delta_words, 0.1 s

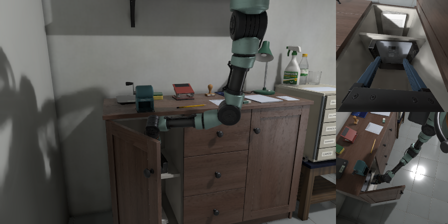R -97 473 1052, -15 79 59, -97 0 -24, 66. Camera 637, 0 25 97, 100 1 0

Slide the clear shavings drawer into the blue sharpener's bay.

R down 24 away 1
